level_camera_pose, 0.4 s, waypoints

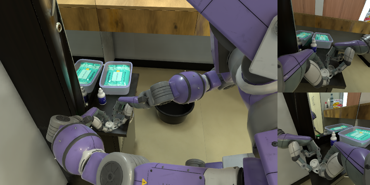R -99 643 535, -48 79 -38, -63 -1 78, 10, tips 16 29 124, 15 63 125, 6 45 63, -10 43 55. L -127 643 514, 63 77 11, 17 0 -98, 13, tips 16 -27 124, 16 -67 125, 6 -44 70, -10 -40 62. Camera 661, -1 68 73, 100 2 0
R475661384452579462437499578010t500500500i500500500m500500500r500500500 L468661379563577511517500402013t500500500i500500500m500500500r500500500

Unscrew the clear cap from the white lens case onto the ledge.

R475661384452579462437499578000t501517495i503483494 L468661378556577532549500413000t501484496i502516496m500500495r500499496
